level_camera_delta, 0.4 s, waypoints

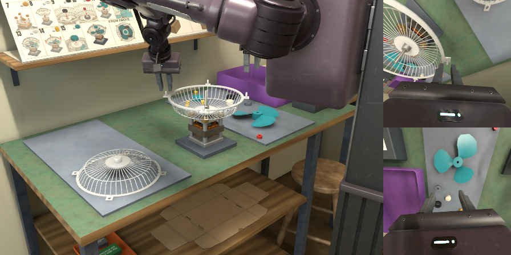R 231 399 1469, 1 100 -1, -68 0 -73, 57. L -88 381 1183, 6 91 41, -99 1 12, 18. Base. Camera 589, 0 41 91, 100 1 0

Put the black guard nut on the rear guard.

R488523536497428494500 L449466455497480501540 B500500500
